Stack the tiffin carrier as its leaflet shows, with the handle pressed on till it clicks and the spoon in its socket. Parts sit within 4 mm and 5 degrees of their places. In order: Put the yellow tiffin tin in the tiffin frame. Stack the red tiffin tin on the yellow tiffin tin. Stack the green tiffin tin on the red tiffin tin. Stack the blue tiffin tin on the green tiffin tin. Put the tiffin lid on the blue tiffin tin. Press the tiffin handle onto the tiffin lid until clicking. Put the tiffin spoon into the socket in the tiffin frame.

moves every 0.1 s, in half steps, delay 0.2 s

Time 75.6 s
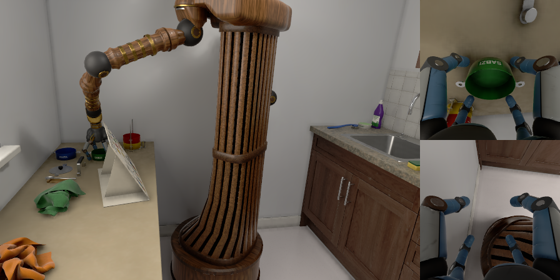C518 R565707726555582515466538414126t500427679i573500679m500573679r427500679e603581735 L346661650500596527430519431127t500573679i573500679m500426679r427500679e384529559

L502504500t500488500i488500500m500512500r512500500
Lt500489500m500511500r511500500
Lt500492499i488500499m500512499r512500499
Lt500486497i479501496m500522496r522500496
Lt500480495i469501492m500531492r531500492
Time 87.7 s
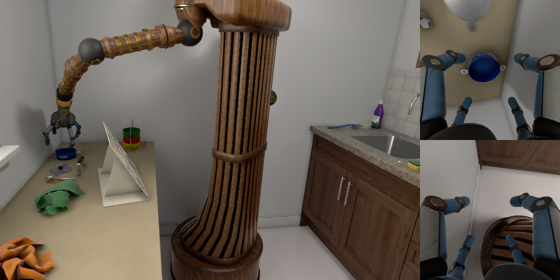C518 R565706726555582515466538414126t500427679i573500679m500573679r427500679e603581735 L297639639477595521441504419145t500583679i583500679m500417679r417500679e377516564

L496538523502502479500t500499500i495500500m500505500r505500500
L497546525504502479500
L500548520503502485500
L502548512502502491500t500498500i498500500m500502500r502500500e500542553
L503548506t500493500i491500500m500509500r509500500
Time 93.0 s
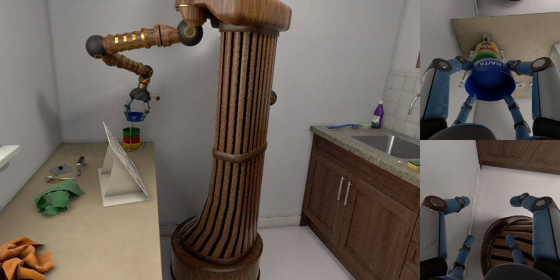C518 R565707727555582515466538414126t500427679i573500679m500573679r427500679e603581735 L387614699475597496578518441105t500562678i562500678m500437678r437501678e365512612

hold
hold
hold
L490504502
L479512506500502498500
L471518507i473502494
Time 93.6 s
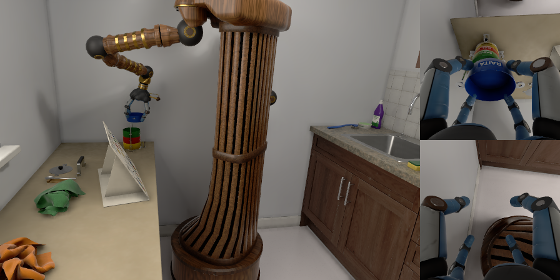C518 R565707727555582515466538414126t500427679i573500679m500573679r427500679e603581735 L387615699475597496579518441105t500562678i562500678m500437678r437501678e365512612

L471522509502502500500
L481522506502502500500
L490520502
L498512500
hold
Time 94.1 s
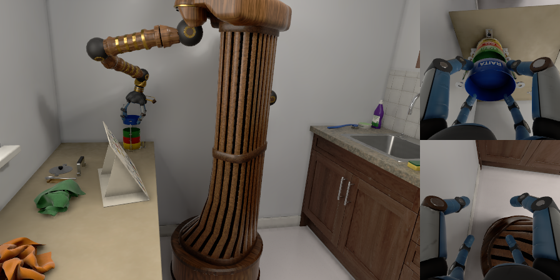C518 R565707727555582515466538414126t500427679i573500679m500573679r427500679e603581735 L380620701476597496578517440105t500562678i561500678m500437678r436501678e366515612

hold
hold
hold
L500506500
L498514500
L500518500
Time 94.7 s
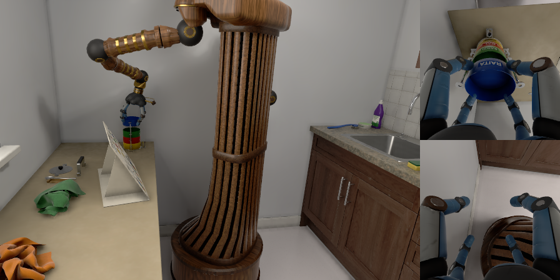C518 R565707727555582515466538414126t500427679i573500679m500573679r427500679e603581735 L379622702476597496578517440105t500562678i561500678m500438678r436501678e366516612

L502518500e501506508
L502520498
L502520498
L502518498
L502516498
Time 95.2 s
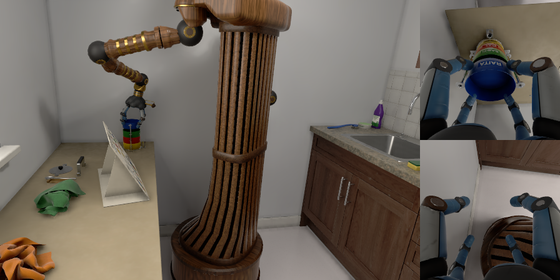C518 R565707727555583515466538414126t500427679i573500679m500573679r427500679e603581735 L379627702476597496578517440105t500562678i562500679m500438678r437501678e367518613

L500508498
hold
Li473503493m496527494r529498493
hold
L502500498t500486497i480502495m497521495r522498495
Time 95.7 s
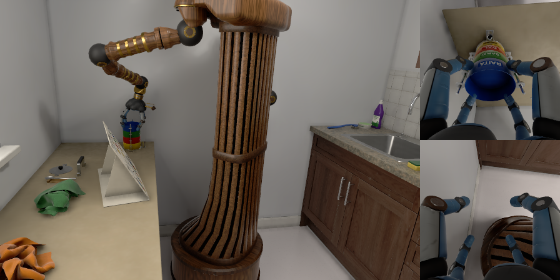C518 R565707727555582515466538414126t500427679i573500679m500573679r427500679e603581735 L379631702476597496578517440105t500563678i562500678m500438678r437501678e367521613

Lt500495499i493500499m499507499r508499499
L502502498t500501500i501500500m500499500r499500500
Lt500501500i501500500m500499500r499500500
L502496498t500502500i502500500m500499500r499500500
L500482498t500502500i502500500m500498500r498500500
L500466498t500506500i507500500m500494500r495500500
L502442500t500508500i509500500m500492500r492499500e491466498
L501426496r494499500e488452492
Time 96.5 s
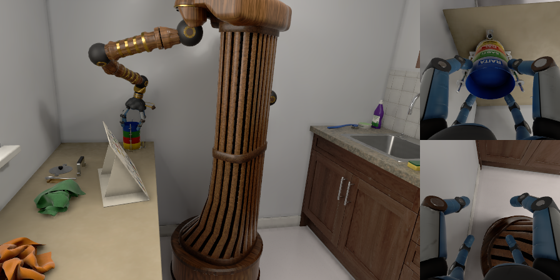C518 R565707727555582515466538414126t500427679i573500679m500573679r427500679e603581735 L379629702476597496578517440111t500566678i565500679m501435678r434501678e367520613

L489432472500508498500t500503500i504500500e489448463
L473450444499516494500e494452434
L461476422497516494500e498458415
L455496411499514496500e506468411
L454508407499512496500e511474406
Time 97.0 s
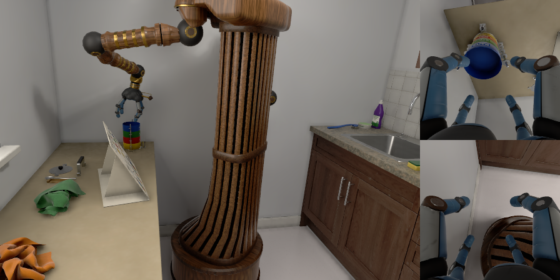C518 R565707727555582515466538414126t500427679i573500679m500573679r427500679e603581735 L375613694478597498574516434126t500573678i573500679m501428678r427500678e365508604

L455510409499512496500e516478412
L455512409499512496500e519476417
L456512408499512496500
L457512410499512496500
L455510411497512496500e525474428
